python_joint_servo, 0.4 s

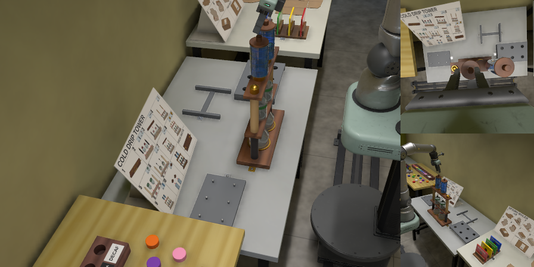R joints -24 -8 -1 105 -9 65 26, 437 138 533, 34 0 -94, 0 -100 0, 34. Torso joints 538. Camera 178 1348 1217, 28 -69 -67, -95 -30 -8
arm.servo_j([-0.421, -0.132, -0.014, 1.828, -0.151, 1.127, 0.448])
arm.gripper.move(0.034)
torso.move(0.538)

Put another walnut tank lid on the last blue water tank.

arm.servo_j([-0.492, -0.078, 0.117, 1.719, -0.199, 1.217, 0.649])
arm.gripper.move(0.074)
